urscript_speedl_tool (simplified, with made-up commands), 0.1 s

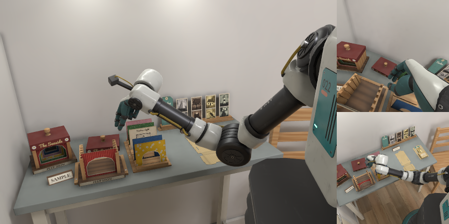R -179 380 819, -38 92 -10, -28 -1 96, 8, tips 14 35 124, 24 58 125, 6 58 125, -10 41 64, -22 40 57. Base. Camera 526, -1 38 93, 100 2 0

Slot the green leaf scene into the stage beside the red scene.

speedl(in_tool([-0.132, 0.173, -0.059, 0.21, 0.01, -0.02]), a=5)
rq_move(235)
set_thumb([0.000, 0.000, 0.000])
set_index([0.000, 0.000, 0.000])
set_middle([0.000, 0.000, 0.000])
set_ring([0.000, 0.000, 0.000])
set_little([0.000, 0.000, 0.000])
set_base([0.000, 0.000, 0.00])
